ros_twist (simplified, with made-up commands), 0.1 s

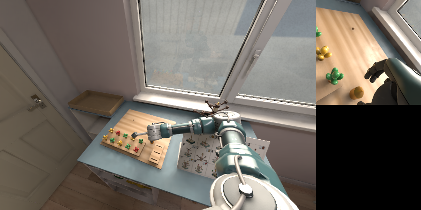R 506 -213 983, -1 -1 -100, 93 -36 -1, 49, tips 15 15 124, 23 78 125, 6 79 126, -10 40 66, -22 39 59. Base. Head -30 40. Camera 127 -47 1615, 66 -38 -64, -50 -87 0

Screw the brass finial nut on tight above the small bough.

twist: {linear: {x: 0.000, y: -0.001, z: -0.005}, angular: {x: 0.00, y: 0.00, z: 0.00}}
gripper: {position: 0.048}
thumb: {thumb_x: 0.003, thumb_y: 0.021, thumb_z: 0.001}
index: {index_x: -0.002, index_y: -0.010, index_z: -0.002}
middle: {middle_x: -0.004, middle_y: -0.012, middle_z: -0.003}
ring: {ring_x: 0.000, ring_y: 0.000, ring_z: 0.000}
little: {little_x: 0.000, little_y: 0.000, little_z: 0.000}
cmd_vel: {linear: {x: 0.000, y: 0.000}, angular: {z: 0.00}}
head: {pan: 0.00, tilt: 0.00}
